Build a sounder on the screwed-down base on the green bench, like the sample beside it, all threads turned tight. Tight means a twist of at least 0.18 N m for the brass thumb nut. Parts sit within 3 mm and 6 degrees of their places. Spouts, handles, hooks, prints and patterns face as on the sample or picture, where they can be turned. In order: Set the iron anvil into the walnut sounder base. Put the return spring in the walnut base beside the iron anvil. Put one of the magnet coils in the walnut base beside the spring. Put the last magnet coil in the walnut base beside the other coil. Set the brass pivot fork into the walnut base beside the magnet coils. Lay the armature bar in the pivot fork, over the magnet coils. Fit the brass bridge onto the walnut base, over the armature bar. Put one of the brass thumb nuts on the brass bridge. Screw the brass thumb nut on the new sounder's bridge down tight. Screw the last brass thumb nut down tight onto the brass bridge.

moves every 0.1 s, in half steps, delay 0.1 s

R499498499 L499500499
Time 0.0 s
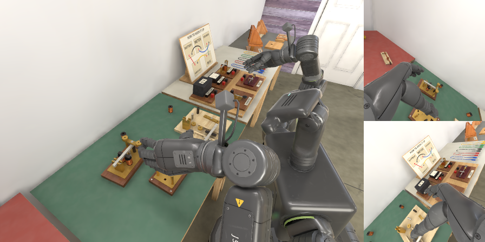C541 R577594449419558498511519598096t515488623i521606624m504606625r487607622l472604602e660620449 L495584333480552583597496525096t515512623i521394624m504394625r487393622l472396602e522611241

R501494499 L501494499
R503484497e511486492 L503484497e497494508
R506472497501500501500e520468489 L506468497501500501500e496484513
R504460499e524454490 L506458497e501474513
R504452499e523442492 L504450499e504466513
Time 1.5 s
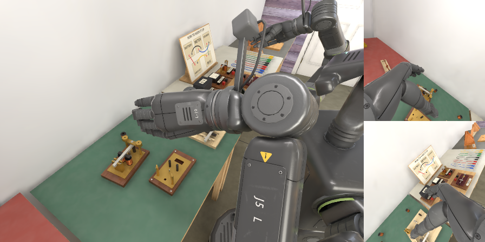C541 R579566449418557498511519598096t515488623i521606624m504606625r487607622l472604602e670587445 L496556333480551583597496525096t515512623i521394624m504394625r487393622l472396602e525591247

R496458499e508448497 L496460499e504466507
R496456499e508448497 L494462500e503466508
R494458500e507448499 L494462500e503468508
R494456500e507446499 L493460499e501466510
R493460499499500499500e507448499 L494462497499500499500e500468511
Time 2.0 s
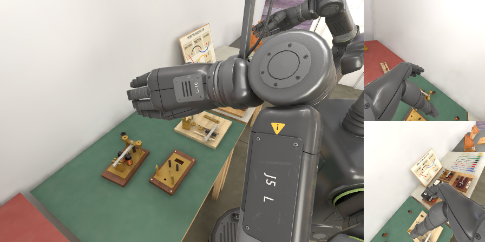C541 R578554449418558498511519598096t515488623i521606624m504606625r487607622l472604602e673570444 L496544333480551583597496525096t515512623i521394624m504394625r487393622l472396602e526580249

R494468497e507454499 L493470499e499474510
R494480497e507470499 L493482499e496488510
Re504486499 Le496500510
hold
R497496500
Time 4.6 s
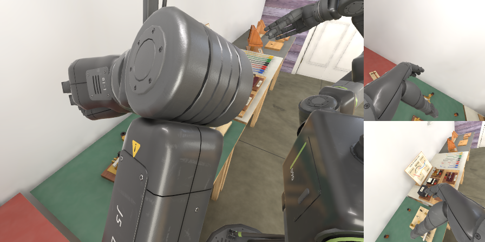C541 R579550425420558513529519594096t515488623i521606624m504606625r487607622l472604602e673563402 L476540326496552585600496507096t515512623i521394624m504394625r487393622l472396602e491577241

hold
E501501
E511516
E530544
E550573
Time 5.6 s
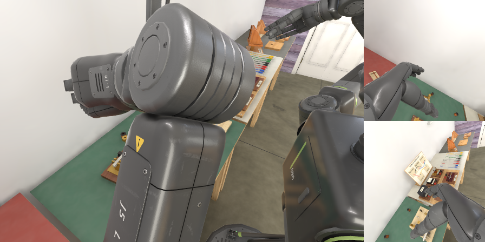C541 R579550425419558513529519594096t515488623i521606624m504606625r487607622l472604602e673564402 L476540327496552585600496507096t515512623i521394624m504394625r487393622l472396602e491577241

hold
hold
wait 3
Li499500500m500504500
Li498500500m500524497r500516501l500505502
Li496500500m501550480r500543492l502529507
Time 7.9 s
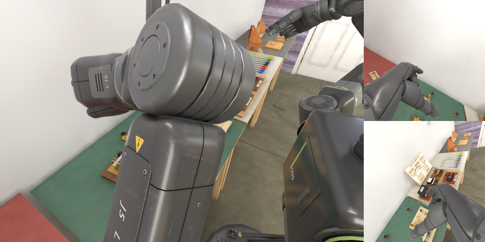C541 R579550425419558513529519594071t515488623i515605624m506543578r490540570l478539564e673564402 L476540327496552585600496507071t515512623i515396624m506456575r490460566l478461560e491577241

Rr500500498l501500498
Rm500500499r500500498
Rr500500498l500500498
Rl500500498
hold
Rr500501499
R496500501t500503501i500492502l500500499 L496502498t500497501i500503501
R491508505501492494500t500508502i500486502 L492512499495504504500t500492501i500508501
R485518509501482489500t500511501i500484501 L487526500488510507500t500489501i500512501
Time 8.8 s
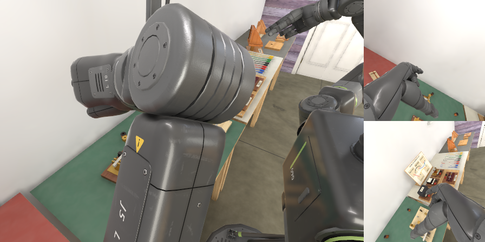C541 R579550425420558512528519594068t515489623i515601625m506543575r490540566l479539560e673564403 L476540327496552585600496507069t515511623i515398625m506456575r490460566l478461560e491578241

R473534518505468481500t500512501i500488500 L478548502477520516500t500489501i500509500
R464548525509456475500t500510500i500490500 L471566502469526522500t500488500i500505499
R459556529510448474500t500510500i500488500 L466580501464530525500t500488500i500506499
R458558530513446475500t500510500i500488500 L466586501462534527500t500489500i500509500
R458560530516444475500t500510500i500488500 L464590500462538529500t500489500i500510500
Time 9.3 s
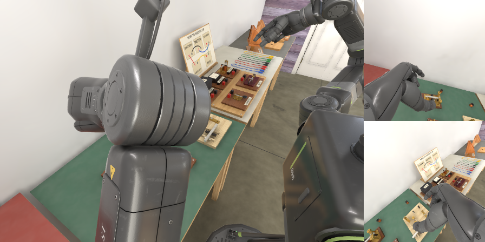C541 R573560430430571492501511599042t515505625i515582626m506543575r490540566l479539560e668573414 L472554327501569572599510488045t515494625i515411626m506456575r490460566l478461560e491584238

R456562529517446477500t500509500i500493500 L466590498464538528500t500490500i500511500
R455566527517444479500t500509500i500494500 L466592498465538530500t500498500i500503500m500500499
R455566527519444483500t500509500i500496500 L467592500465540530500t501487498i501513498m500500497r500500497l501499498
R455568530522442486500i500498500 L467594500466542531500t500499500i500502500m501500500r500500499l501500500
R455568530523444487500t500507498i501490498m500500499r500500499l500500499 L467594500468540530500t500495499i500509499m500501500
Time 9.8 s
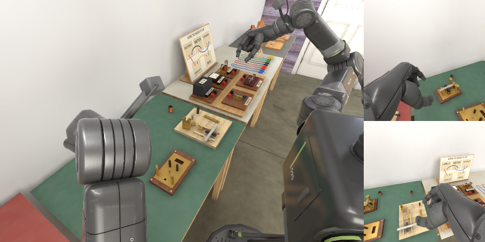C541 R562580438457586473449501586020t515521625i515569626m506543574r490540566l479539560e660583425 L462581326500591542580525446021t516478624i516428625m506456573r490460565l479461559e492596233

R454572528525444490500t500502500i500499500m500501500r500499500l501500500 L469596499469542532500t499504500i499497500m500500502r500500501
R454574528527444492500t500504499i500496499m500501500r501500500 L469598499469542532500r500500501e507528489
R454574528528444494500t501512497i501491497m500500498r500500498l500501498 L468596497472542532500
R454574528530444497500t500501500i500501500m500499500r500501500l500501500 L468598497473544531500
R452576527532446498500t499498501i499506501m500500501l500500501 L469600496473544531500
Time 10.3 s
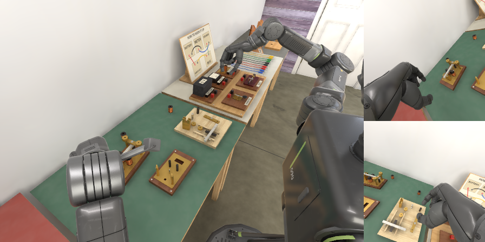C541 R552597445476594475416492553010t516528623i516562624m506544574r491540565l479539559e655585429 L455604326486597520551524417024t515481624i515427625m506456575r490460566l479461559e494603231

R451580528533448500500l500500501 L472602496476542531500
R452582529536448500500r500500501 L478600497481534525500
R454582528537448502500 L485596497488522517500
R454582528538448503500 L493576498495512509500
R454582528539450505500 L498554497498506504500
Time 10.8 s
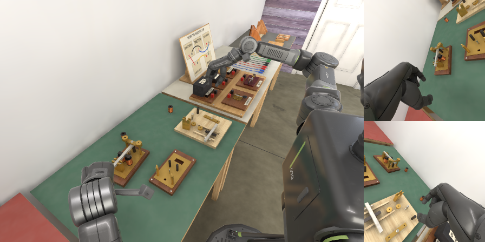C541 R539621455484599497401484500014t515526624i515567625m506544575r490541566l478539559e642588437 L447633325468594509516514402025t515481624i515426625m506456575r490460566l479461560e497614230

R454584528541452504500 L500526497
R458586527541454504500 L500508497
R466590521534464504500
R477590516525474503500
R488574507516486501500
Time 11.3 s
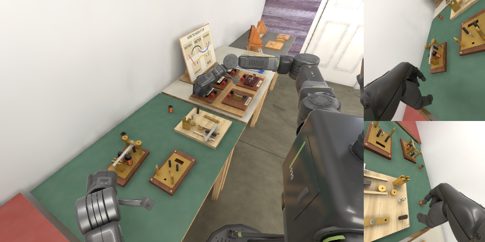C541 R528645463477595521410488458014t515526624i515567625m506544575r490541566l478539559e631591442 L447638325468594509514514402025t515481624i515426625m506456575r490460566l479461560e497616230

R496552501507494499500
R500526497
hold
hold
hold
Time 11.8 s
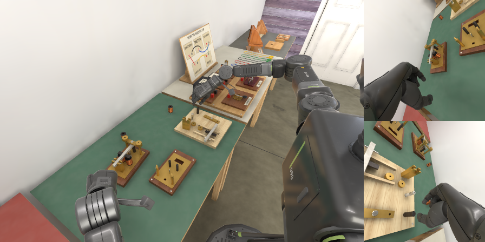C541 R526655464476594524412490453014t515526624i515567625m506544575r490541566l478539559e629592442 L447638325468594509514514402025t515481624i515426625m506456575r490460566l479461560e497616230

hold
R500496497 L500498497
R501494494
L501498494
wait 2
L502498499
R500498500
R502508503
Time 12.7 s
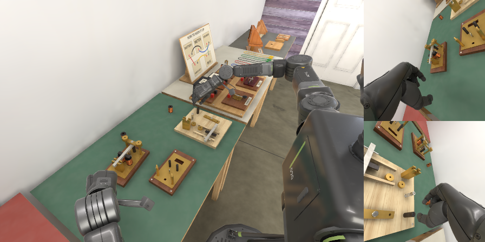C541 R526654463476594524412490453014t515526624i515567625m506544575r490541566l478539559e629592442 L447638325468594509514514402025t515481624i515426625m506456575r490460566l479461560e498616230

R506520508501500502500
R509532511
R509538511t500503500i500499500
R504532505t500506500i500496500
R503526500t500506500
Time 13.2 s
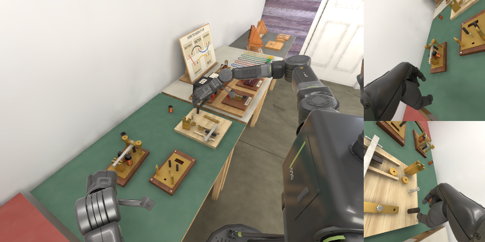C541 R528660466476594525412490453014t515527624i515567625m506544575r490541566l478539559e628593442 L447638325468594509514514402025t515481624i515426625m506456575r490460566l479461560e498616230

R500514497t500505500i500496500
R502504499500500500500t500505500i500496500
Rt500505500i500496500
Rt500505500i500496500 L500498497
Rt500503499i500497499
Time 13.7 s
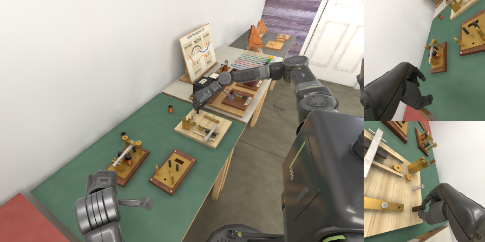C541 R528664466476594524412490453004t515534625i515562625m506544575r490541566l478539559e627593443 L447638325468594509514514402025t515481624i515426625m506456575r490460566l479461560e498616230

Rt501508497i501492497m500500498r500500498l501500499
Rt501514495i502486495m500500497r500500497l501500497
Rt502516494i503486495m500500497
Ri502486495m500500497r500500497l501500497
R500492497m500500497r500500497
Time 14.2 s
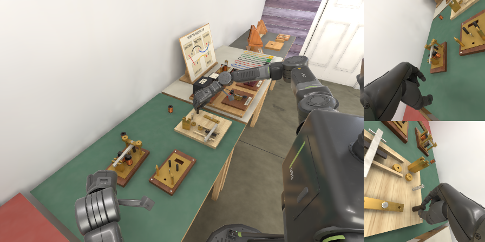C541 R528665466476594524412490453001t515536624i516560625m506544572r490540563l479540557e627593443 L447638325468594509514514402025t515481624i515426625m506456575r490460566l479461560e498616230

R500482497m500500497l500500498
R500464497m500500497r500500497l500500498
R501442494
R499420488m500500497r500500497l500501498
R493402478500498500500
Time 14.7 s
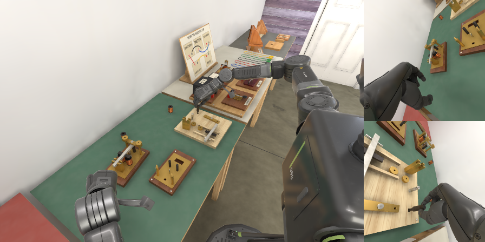C541 R528656466476594524412490453001t515536624i516560625m506544568r491540559l479540554e630592442 L447638325468594509514514402025t515481624i515426625m506456575r490460566l479461560e498616230

R485404458500496500500
R477418434500496500500m500500497r499501498l500501498
R470442415500494500500
R464466401500492500500
R462488395500492500500r500502499
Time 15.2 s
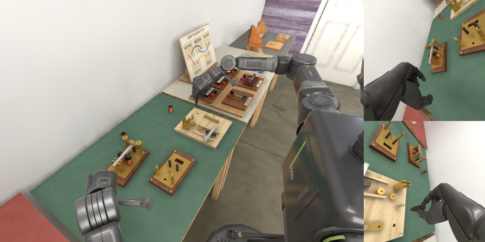C541 R522636451475594524414490450001t515536624i516560625m507545563r490541556l478541551e629591442 L447638324468594509514514402025t515481624i515426625m506456575r490460566l479461560e498616230

R462502395498494501500
R462508393498492501500
R462508393500492500500e450508511
R461508394500492500500e440506511
R460508392498492501500
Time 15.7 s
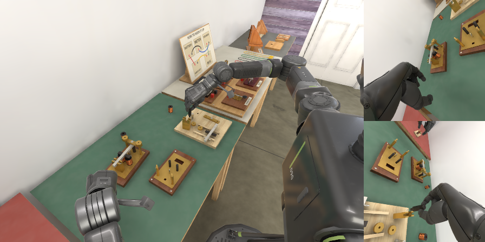C541 R513637427473594522417490445001t515536624i516560625m507545563r490543556l478541551e621593444 L447638325468594509514514402025t515481624i515426625m506456575r490460566l479461560e498616230

R464510394500494500500
R462510393500494500500
R464510394500492500500
R464510394498492501500
R464510394498494501500
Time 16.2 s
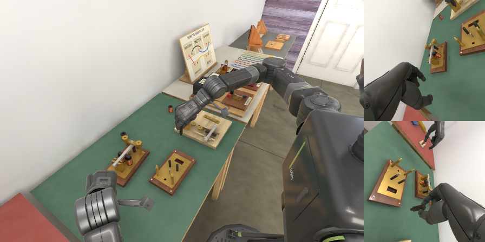C541 R502641397472594520422490439001t515536624i516560625m507545563r490543556l478541551e596598444 L447638325468594509514514402025t515481624i515426625m506456575r490460566l479461560e497616230

R464510394500494500500e399516477
R463514397500492500500
R465518398501492502500
R467532404500494500500
R470548412500494500500
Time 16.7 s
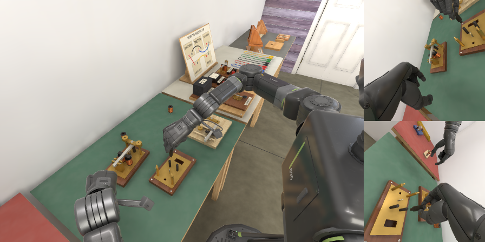C541 R492645372471594518425490434001t515536624i516560625m507545563r490543556l478541551e576602439 L447638324468594509514514402025t515481624i515426625m506456575r490460566l479461560e497616230

R479556433
R489552463500496503500
R499536488
R503518500
R503502500500500500500
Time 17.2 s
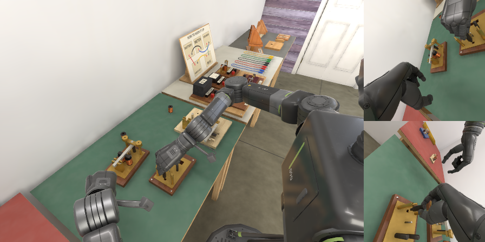C541 R487657358470594517428489432001t515536624i516560625m507545563r490543556l478541551e564611431 L447638324468594509514514402025t515481624i515426625m506456575r490460566l479461560e497616230

hold
hold
hold
R503498500t500514495i502485495
hold
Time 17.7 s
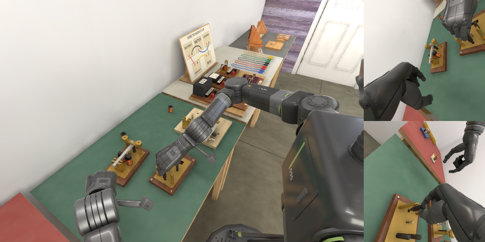C541 R487658358470594517428489432001t515536624i516560625m507545563r490543556l478541551e564612431 L447638324468594509514514402025t515481624i515426625m506456575r490460566l479461560e497616230

R504500502
R504500502
hold
hold
hold
R501500502494500499500
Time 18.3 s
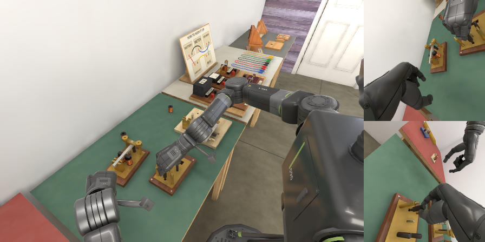C541 R488658358470594517428489432001t515536624i516560625m507545563r490543556l478541551e565612431 L447638324468594509514514402025t515481624i515426625m506456575r490460566l479461560e497616230

R501504504490500497500
R501506504
R500506503497500500500e501496502
R500508500
R502508499
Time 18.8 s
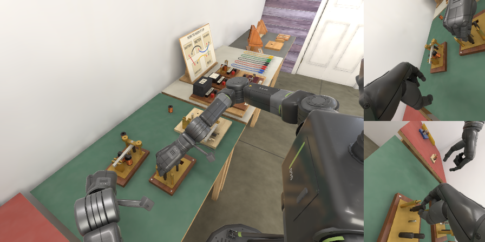C541 R487660359471595513428487432001t515536624i516560625m507545563r490543556l478541551e566612432 L447638324468594509514514402025t515481624i515426625m506456575r490460566l479461560e497616230

R503508498
R503506500
R503508500
R503508500
hold
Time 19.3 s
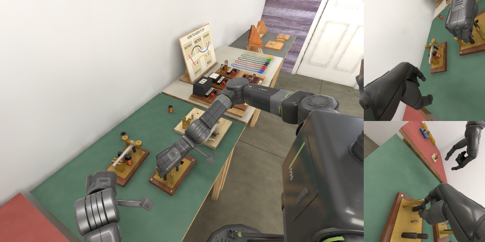C541 R487663359471595513428487432001t514536624i516560625m507545563r490543556l478541551e566614431 L447638324468594509514514402025t515481624i515426625m506456575r490460566l479461560e497616230

hold
Rt502512496i502488496
Rt501504499i501495499
Rt500499500i500501500
Rt500499500i500501500
R500500500t500499500i500502500
Rt500498500i500502500
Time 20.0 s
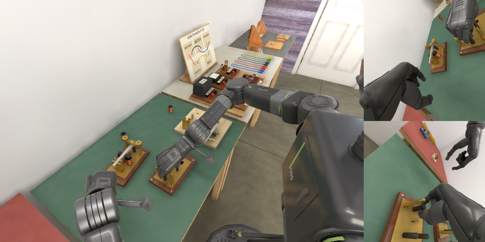C541 R487663359471595513428487432004t514534624i516562625m507545563r490543556l478541551e566614431 L447638324468594509514514402025t515481624i515426625m506456575r490460566l479461560e497616230

Rt500497500i500503500
R503498500t500496500m500500501r500500501l500500501
Rt500496500m500500502r500500503l500499503
Rm500499507r500499504l501497504
R502496499m500499505r500498507l501498505
